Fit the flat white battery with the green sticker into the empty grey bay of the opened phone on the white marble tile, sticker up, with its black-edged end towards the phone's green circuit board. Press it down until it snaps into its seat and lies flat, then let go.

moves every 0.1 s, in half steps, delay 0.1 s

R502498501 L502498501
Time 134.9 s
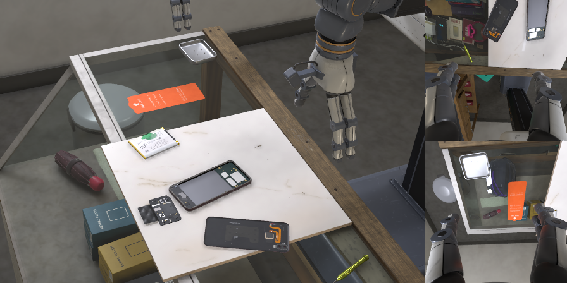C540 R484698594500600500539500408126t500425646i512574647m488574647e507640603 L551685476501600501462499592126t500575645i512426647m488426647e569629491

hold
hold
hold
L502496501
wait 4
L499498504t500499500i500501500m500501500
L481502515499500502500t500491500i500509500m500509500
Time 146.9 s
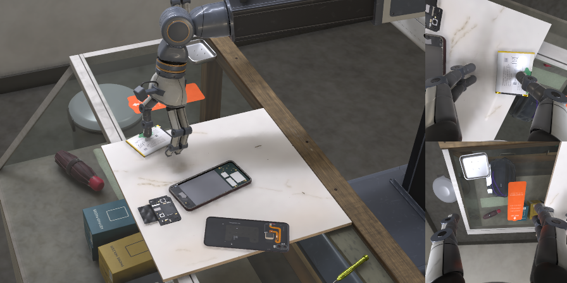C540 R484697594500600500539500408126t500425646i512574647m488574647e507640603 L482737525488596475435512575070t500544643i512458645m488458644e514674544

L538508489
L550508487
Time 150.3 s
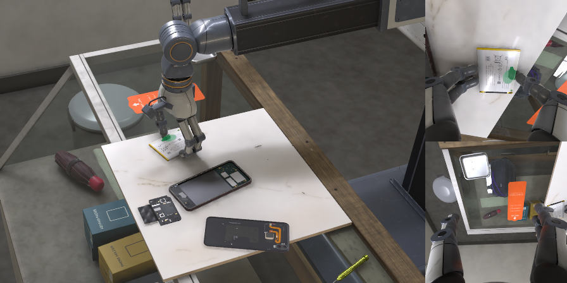C540 R484697594500600500539500408126t500425646i512574647m488574647e507640603 L489741528499600500436499577060t500541636i512464636m488464636e514675533

L504516498t500495498i500505495
L505514496t500495504i500501501m500501501
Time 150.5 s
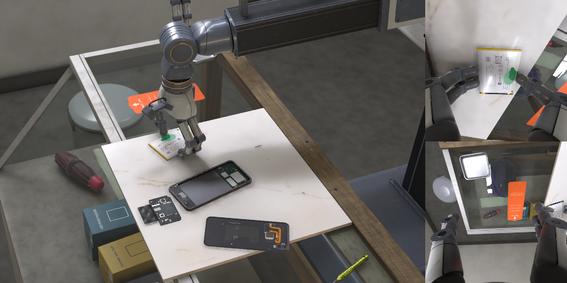C540 R484697594500600500539500408126t500425646i512574647m488574647e507640603 L489741529499600501436499577057t500541634i512467632m488467632e514676533

L505514496i500501502m500501502
Lt500493504i500504498m500504498
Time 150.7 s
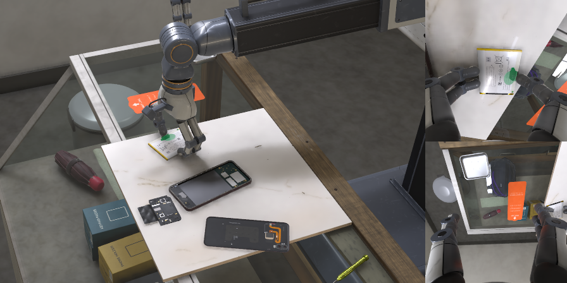C540 R484697594500600500539500408126t500425646i512574647m488574647e507640603 L489741529499600501436498577057t500541635i512467633m488467633e514676533

Lt500492500m500504497
Lt500492499m500504497
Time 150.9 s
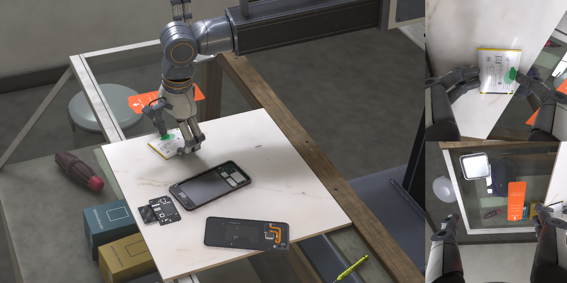C540 R484697594500600500539500408126t500425646i512574647m488574647e507640603 L489741529498600502436498577056t500541636i512468632m488468632e514676533

hold
hold
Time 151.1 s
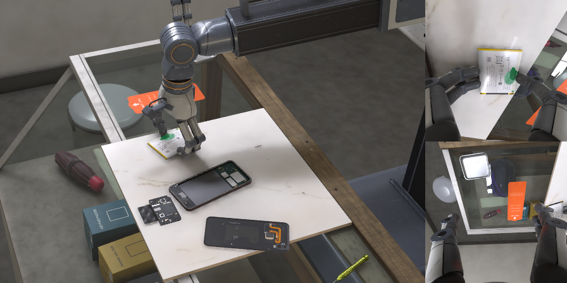C540 R484697594500600500539500408126t500425646i512574647m488574647e507640603 L489741529498600502436497577056t500541635i512468631m488468631e514676533

L504504498
L501490498
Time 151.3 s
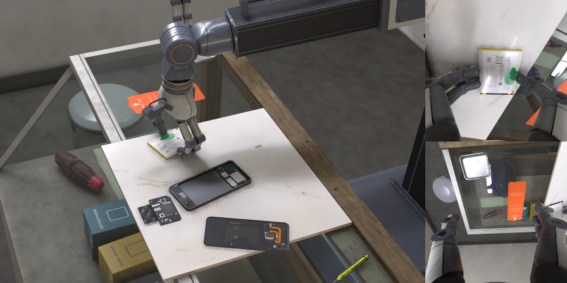C540 R484697594500600500539500408126t500425646i512574647m488574647e507640603 L489741529499600502436498577056t500541635i512468631m488468631e514676533

L505472494
L513456480t500492499i500504499m500504499
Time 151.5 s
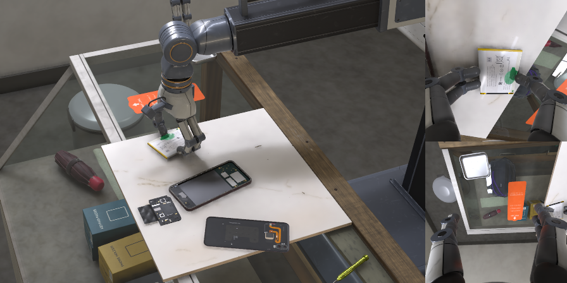C540 R484698594500600500539500408126t500425646i512574647m488574647e507640603 L489739528500600501436499577054t500539636i512468631m488468631e514674533

L530448450500504500500t500492497i500505499m500505499
L544452423503508502500
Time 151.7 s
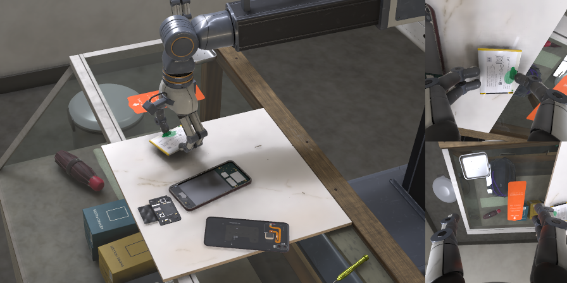C540 R484697594500600500539500408126t500425646i512574647m488574647e507640603 L491734524500600500437499577054t500539636i512468631m488468631e516670530

L554470405505508504500t500490496i500506498m500506498
L557486402505510504500
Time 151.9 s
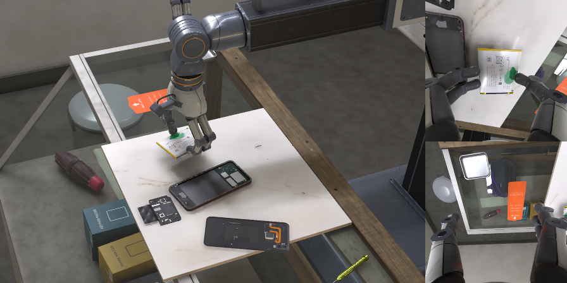C540 R484697594500600500539500408126t500425646i512574647m488574647e507640603 L496731515498600502439497579054t500539636i512468631m488468631e521667521

L552502409505508504500
L545514421503506502500t500488497i500508498m500508498
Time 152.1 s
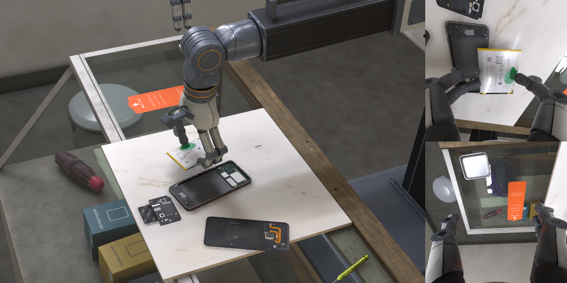C540 R484697594500600500539500408126t500425646i512574647m488574647e507640603 L502731505497600505442495581054t500539635i512468631m488468631e527667511

L532526444502504501500
L521528466t500487496i500508497
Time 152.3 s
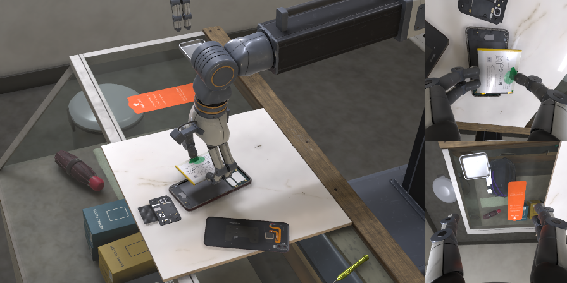C540 R484697594500600500539500408126t500425646i512574647m488574647e507640603 L505734498496600506443493582054t500539636i512468631m488468631e530669505

L511518486
Lt500486495i500509497m500509497
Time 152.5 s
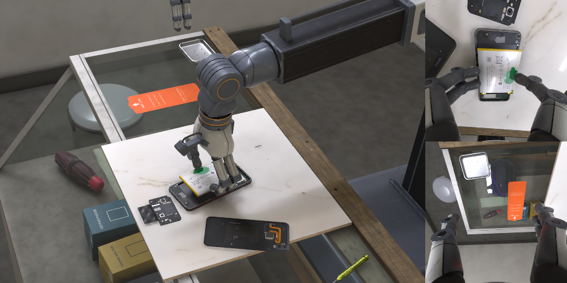C540 R484697594500600500539500408126t500425646i512574647m488574647e507640603 L506736496497600506443493582054t500539635i512468631m488468631e531672504

hold
Lt500484495i500510497m500510497
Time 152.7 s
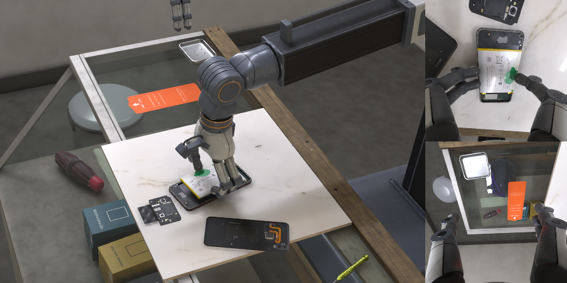C540 R484697594500600500539500408126t500425646i512574647m488574647e507640603 L506737496497600506443494582054t500539635i512468631m488468631e531672504

hold
Lt500483494i500511496m500511496
